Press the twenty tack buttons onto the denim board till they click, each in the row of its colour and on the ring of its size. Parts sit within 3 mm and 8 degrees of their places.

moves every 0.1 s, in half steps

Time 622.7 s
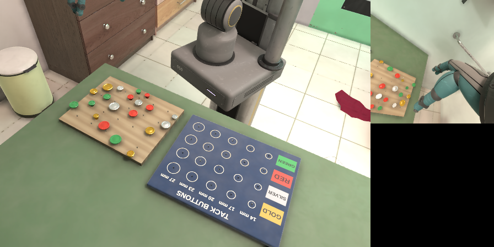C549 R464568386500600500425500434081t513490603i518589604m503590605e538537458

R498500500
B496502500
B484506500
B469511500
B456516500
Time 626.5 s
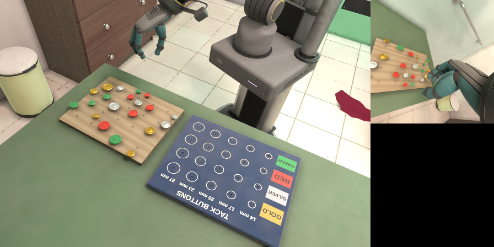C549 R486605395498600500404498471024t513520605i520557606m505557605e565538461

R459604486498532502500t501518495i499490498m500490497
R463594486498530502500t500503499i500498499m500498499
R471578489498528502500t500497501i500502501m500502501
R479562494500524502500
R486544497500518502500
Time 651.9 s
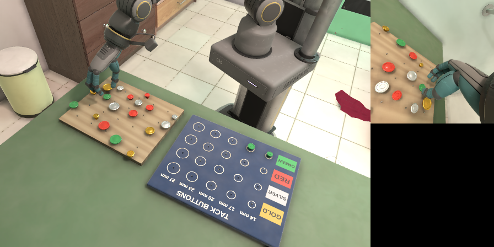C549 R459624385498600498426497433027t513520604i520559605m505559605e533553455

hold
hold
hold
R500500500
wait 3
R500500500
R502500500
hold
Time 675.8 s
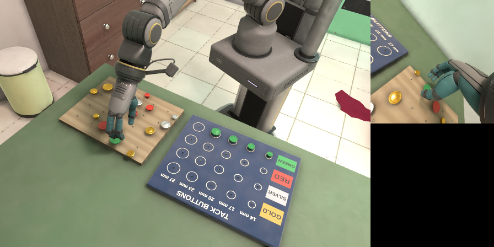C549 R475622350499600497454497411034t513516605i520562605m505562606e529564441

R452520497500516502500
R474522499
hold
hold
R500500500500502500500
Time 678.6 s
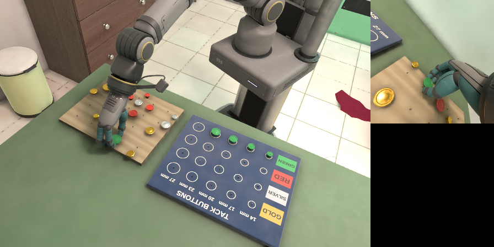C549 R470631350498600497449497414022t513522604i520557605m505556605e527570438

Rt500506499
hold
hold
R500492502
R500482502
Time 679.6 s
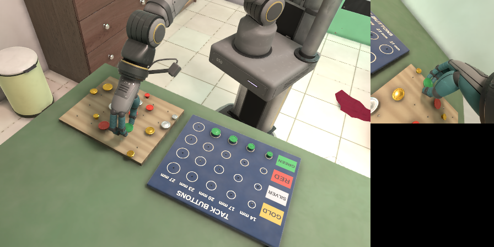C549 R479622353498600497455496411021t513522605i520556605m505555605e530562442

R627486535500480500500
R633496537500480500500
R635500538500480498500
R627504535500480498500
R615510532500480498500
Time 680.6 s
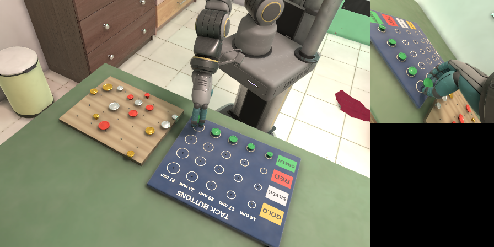C549 R519626364499600497477497403021t513522605i520556605m505555605e547544456

R502508500500498500500
hold
hold
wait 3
R498506500
R498512502
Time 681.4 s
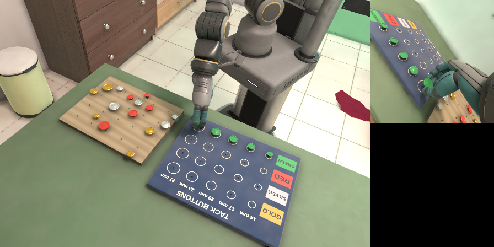C549 R520628363499600497478497403021t513522605i520556605m505555605e547544456

R498516502
R498514502
R500512500
R500508500
hold
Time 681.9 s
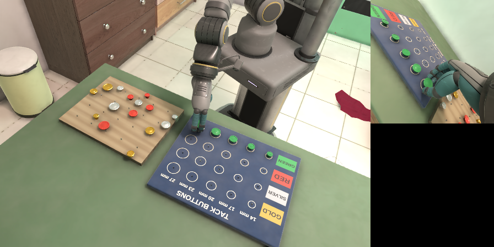C549 R520630364499600497478497403021t513522605i520556605m505555605e546545455

hold
Rt499506499
hold
hold
Rt500503500i500499500m500499500
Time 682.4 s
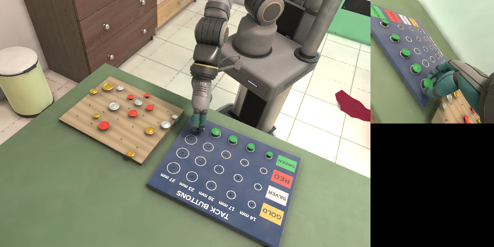C549 R520630364499600497478497403021t512522605i520556605m505555605e546545455

R498498502t501500500i500501500m500500501
R498494502t501499500m500501500
R498488500t501499500i500502500m500502500
R498482498t500498500i500502500m500502499
R498478496t500497500i500503500m500503500
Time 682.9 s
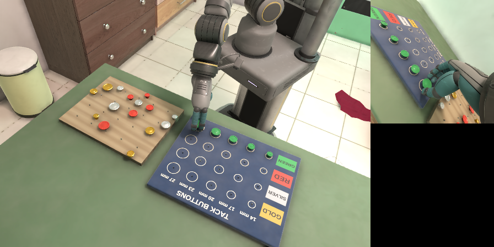C549 R519628363499600497478497403026t512520605i520559606m505558606e546545456

R493482485t500496500i500503500m500504500
R490488475
R489498471
R489504473
R492510481
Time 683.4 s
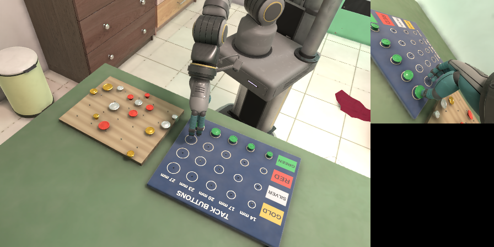C549 R518627358499600497478497403032t512516605i520561606m505561606e545546453

R495516491t500500499m500500499
R500520498
R500522502
R500526502t501501500
R498530502
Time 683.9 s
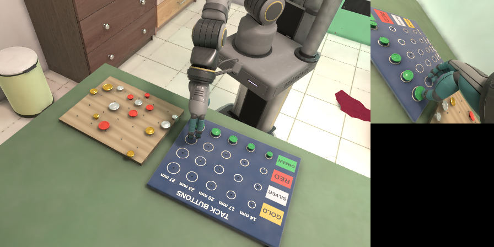C549 R518628358499600497478497403032t512516604i520561606m505561605e544547451

R498530500
Rt501501501
hold
Rt502501502
hold
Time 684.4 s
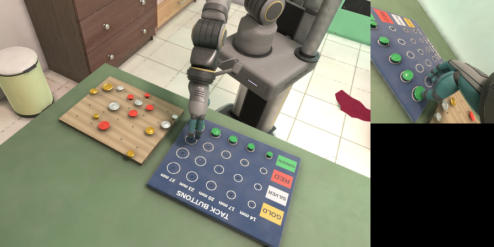C549 R517628358499600498478498403032t512516604i520561606m505561605e544547450

R500526502
R500510502
R500490502t501503500i500496499m500498500e496498516
R496476502t500505500i500495500m500496500e498496520
R491466507m500496500e502492522
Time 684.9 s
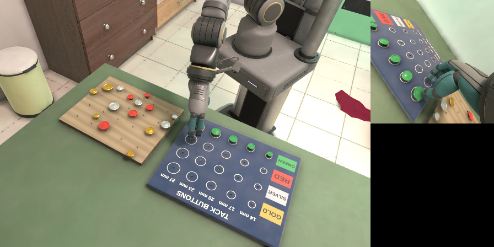C549 R517626358499600498478498403026t513520605i520558605m505559605e543547452

R476462524496504500500t500503499i499500500m501500500
R458468542498510500500t500505499i500499500m500499500
R435478562500516500500t500501500m501500500
R420486576500522500500t500503500i500497500m500498500
R409496587500526500500
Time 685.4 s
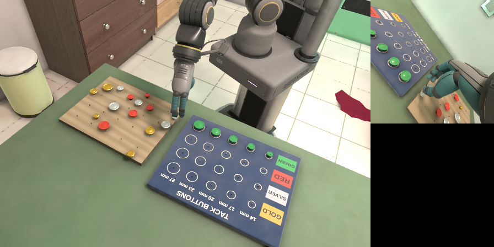C549 R506621369499600497468496405019t513524604i520556605m506557605e545544459

R404498591500528500500t500499500i501500500
R409504587500528500500i500501500
R418506578500528500500
R433512564500526500500
R449518551502522500500
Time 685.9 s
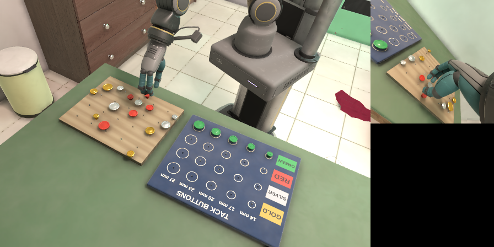C549 R488622386498600496450496414021t513523604i520556605m505557605e545544466

R467522533502516500500
R482522518500510500500
R493516505
hold
hold
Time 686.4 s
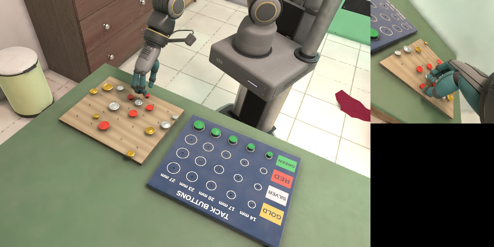C549 R485626389498600497445496417021t513523604i520556605m505557605e544544466

hold
R500508500
R500518502
R500524502
R498524502
R498520500
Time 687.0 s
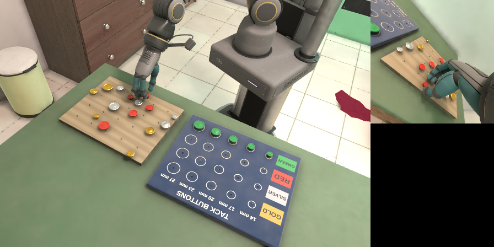C549 R485630389498600497445496417021t513523604i520556605m505557605e543545466

R500516500
hold
hold
hold
Rt500502500i500497500m500498500
Rt500505500i500495500m500496500
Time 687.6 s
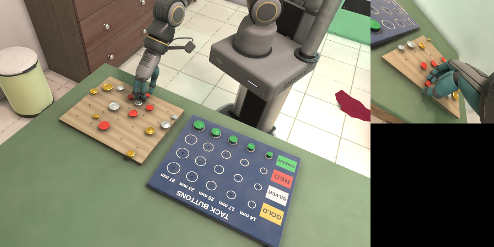C549 R485631389498600497445496417019t513524604i520555605m505556605e542545465

Ri500495500m500496500
Rt500504500i500495500m500496500
Rt500504500i500495500m500496500
R498500500t500504500i500494500m500496500
Rt500499500i500500499m500495500
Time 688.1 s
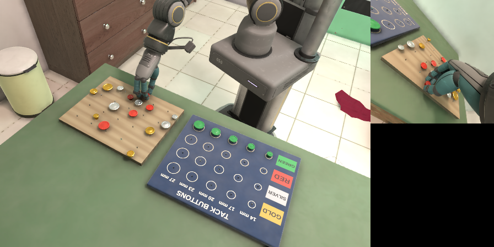C549 R485631389498600497445496417009t513528605i520549606m505550605e542545465

Rm500495500
Rt500504499i499496499m500500499
Rt501508498i499494499m500501499
hold
Rt501506499i500496499m500499500
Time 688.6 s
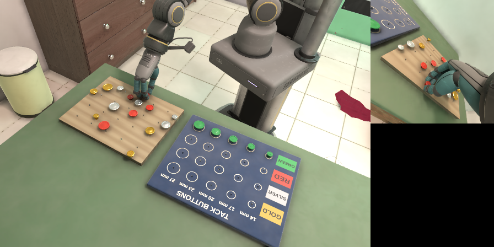C549 R485631389498600497445496417008t512528605i520548606m506549605e542545465

hold
hold
hold
R500492500
R500484498
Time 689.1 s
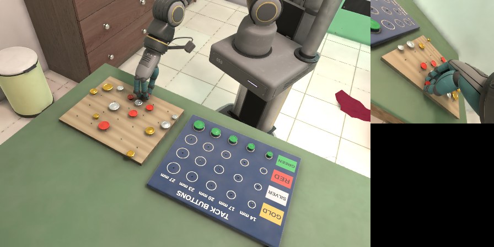C549 R485631389498600497445496417008t512528605i521548606m506549605e542545465

R505468494
R513456489500498500500
R535452473500494500500
R559458454500490500500
R581472436500488500500
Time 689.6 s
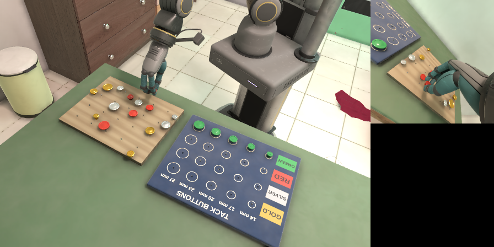C549 R492622384498600497448496415008t512528605i521548606m506549605e547543465

R592486425500488500500
R596496421500488500500i498495498
R599498419500488500500
R599500419500490500500
R599498419500490500500
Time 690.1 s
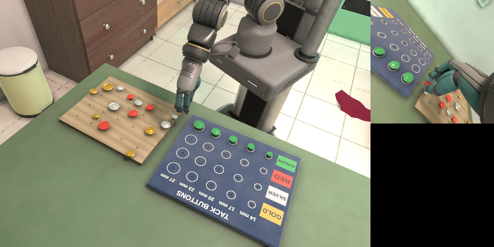C549 R513621367498600497455496411008t512528605i520548606m506549605e553541457

R599500419500490498500
R600500422500488498500
R600500422500488500500
R600500422498488500500
R599500419498488500500
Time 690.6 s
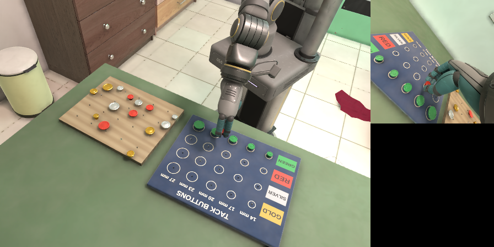C549 R535621349499600497463497407008t512528605i520548606m506549605e557543448

R596500421498488500500e505522446
R592504427500488500500e503526446
R583510434500490500500
R566518446500490500500
R550524461498492500500
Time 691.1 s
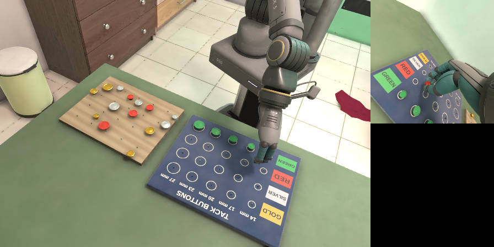C549 R553623335499600497470497404008t512528605i520548606m506549605e558548436

R528526477498494500500t503506499
R513522489498496500500
R504514496
hold
hold
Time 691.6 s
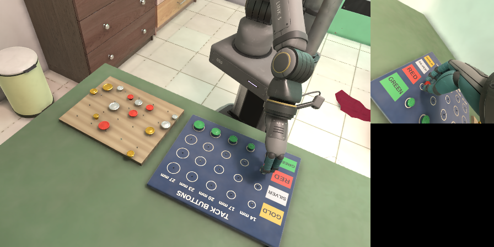C549 R556627332499600496473496404008t513528605i520548606m506549605e559551432

R498500502
Rt501506498i499495499
hold
hold
hold
R498498502
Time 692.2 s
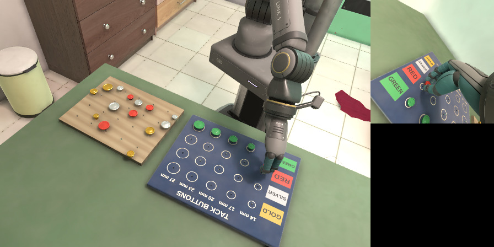C549 R555627332499600496473496404008t513528605i520548606m506549605e559551432

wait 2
R498504502
R498510502
R500514502
R500512500
R500510500t500505498m499500500
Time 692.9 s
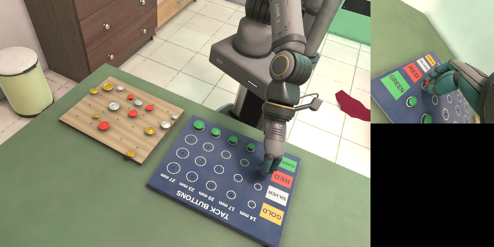C549 R556629332499600496473496404008t513528605i520548606m506549605e559551432

R498508500
R498504502
hold
hold
hold
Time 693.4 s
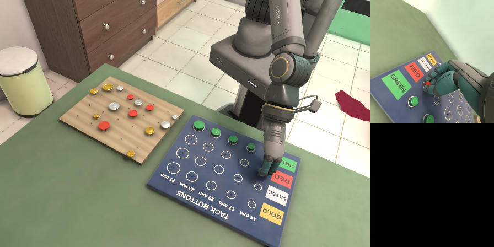C549 R556630332499600496473496404008t512528604i520548606m505549605e559551431

Rt501503500i500498499
R498496502t500500501i500499500
R498492502t500499500i500501500m500501500
R498488500t500499499i499502500m500502500
R498482500t500498499i499503500m500503500
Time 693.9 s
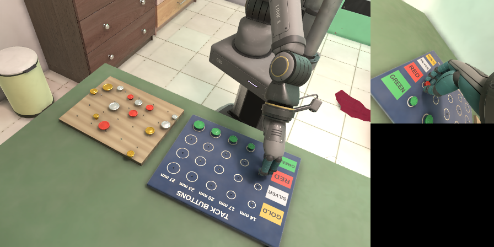C549 R555629332499600496473496404010t512526605i520549606m505550605e559551432

R496480496t500497500i500503500m500504500
R493484487t500492500i500510499m500508500
R490490479t501493500m500508500
R486498475t501496500
R486502477m501503500
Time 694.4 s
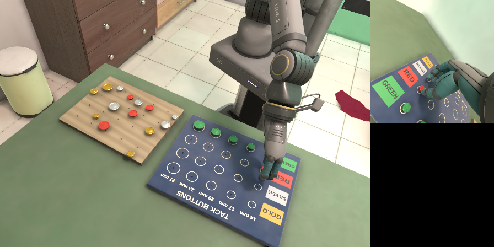C549 R554627329499600496473496404027t512519604i520559605m505559605e558552430

R491510485
R495514493500500500500
R498520500
R498524502
R498532502
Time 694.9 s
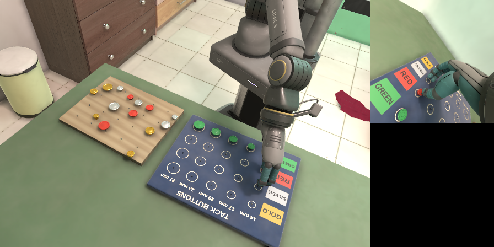C549 R553628327499600496473496404028t512519604i520560605m506560605e557554428

R498536502
R498536500
Rt501499501
hold
hold
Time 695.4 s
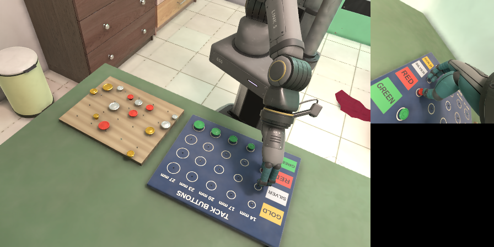C549 R554629328499600497473497404027t512520603i520560605m506560605e557555428

R496510500
R496490500t501499501i500498500m500498500
R494474501t501500501i500499500
R489464505t500502500i500498500m500497500
R474460519498502500500t500504500i500498500
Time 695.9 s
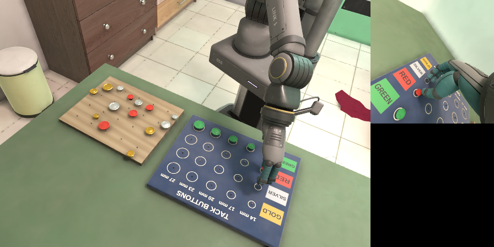C549 R553626328499600497473497404026t513520604i520559605m506558605e557554429

R454468534498506500500i500498500m500498500
R431476551500510500500t500499500i500499500m500501500
R411486565500514500500t500499500m500501500
R400494574500516500500i500501500
R396498578500516500500
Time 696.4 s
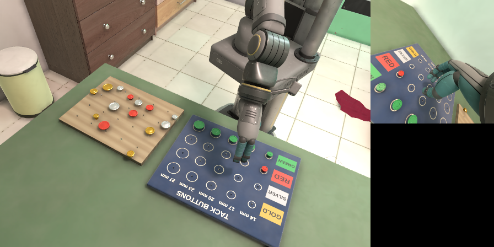C549 R538621338499600496466496406023t513521604i520557605m506558605e554548439

R396498578500516500500
R396498578500516500500
R396500578502518500500
R396500578502518500500
R396500578502518500500
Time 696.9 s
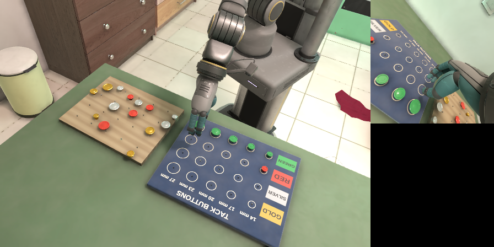C549 R516621355498600497454496411024t513522604i520558605m506558605e552544449

R396498578500516500500e476496540
R396498578500516500500e474500540
R396500578500516500500
R396502578500518500500
R398500576500518500500
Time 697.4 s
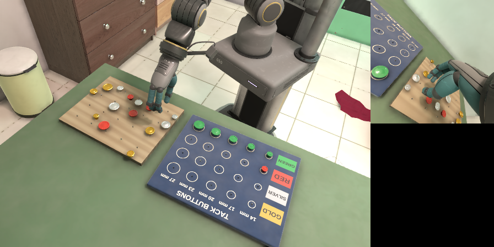C549 R494621371498600497444497418024t513522604i520558605m506558605e546544457

R404502573500518500500
R413506566500516500500
R428514553500514500500
R444518541500512500500
R463520526500510500500
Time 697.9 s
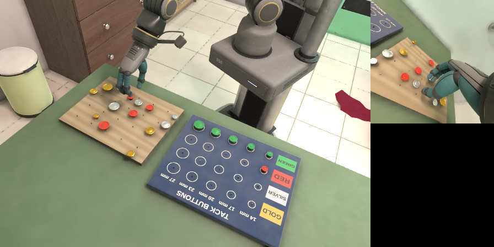C549 R476623385498600497434497425024t513522604i520558605m506558605e541546461

R480520514
R493514505
R498508502
hold
hold
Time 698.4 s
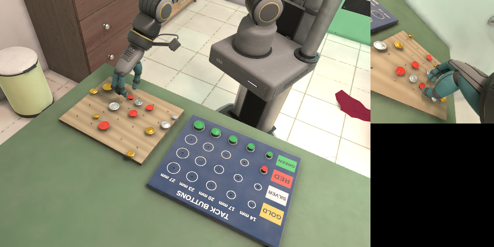C549 R474626386498600497432497426024t513522604i520558605m506558605e540547461

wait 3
R500500500
hold
hold
R500510500
R502518500
R502526500
R500524500
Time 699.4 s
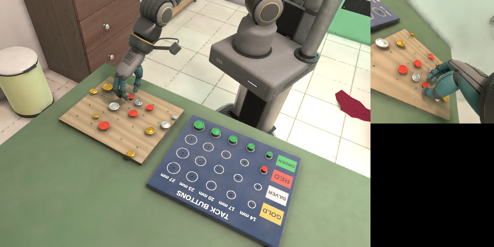C549 R474629386498600497433497426024t513522604i520558605m506558605e539548460

R498520500
R500514500
R500508500
hold
hold
Rt500502500i500498500m500497500
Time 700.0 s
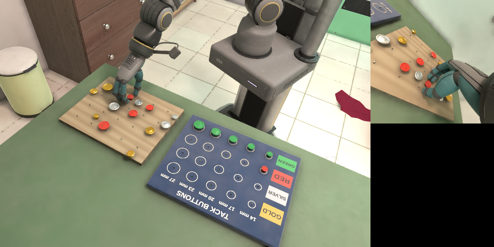C549 R474631386498600497432497426024t513522604i520558605m506558605e538548459

Rt500505500i500496500m500495500
Ri500496500m500495500
Rt500504500i500495500m500495500
Rt500504500i500495500m500495500
Rt500504500i500495500m500495500
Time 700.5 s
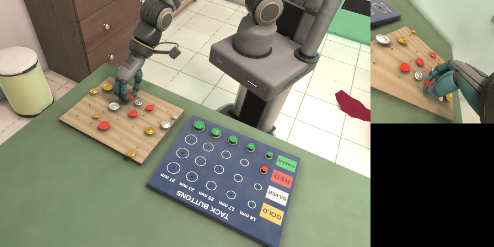C549 R474631386498600497432497426012t513526605i520552605m506551606e538548459

Rt500499500i500495500m500500499
Rt500504499i500499500m500498499
Rt500505498i500500499
Rt500507498i500499499m500497499
hold
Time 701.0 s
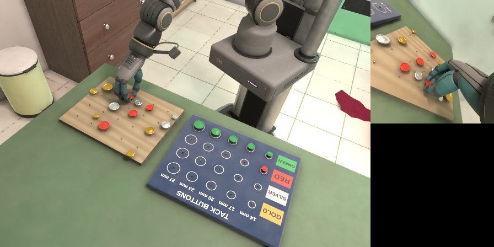C549 R474631386498600497432497426011t513527604i520551605m506551606e538548459

Rt500505499m499496499
hold
hold
R500492502
R500484500
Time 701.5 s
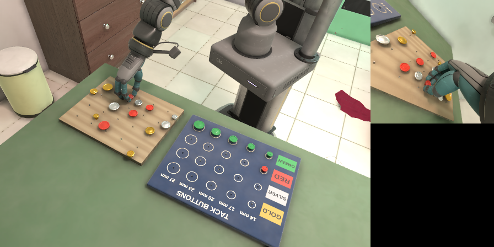C549 R474631386498600497432497426011t513527604i521551605m505550606e538548459

R506466497500498500500
R517452488500496500500
R543450470500490500500
R569458453500488500500
R593476435500484500500
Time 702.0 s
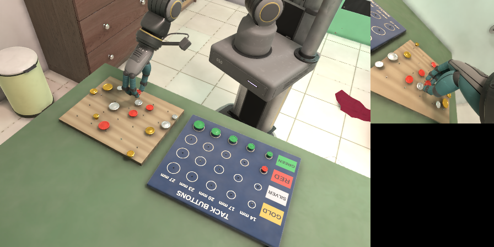C549 R482622381498600497437496423011t513527604i521551605m505550606e543545460

R606488426500484500500
R612496423500482500500
R612498423500482500500
R612500423500484500500
R614500423500484500500
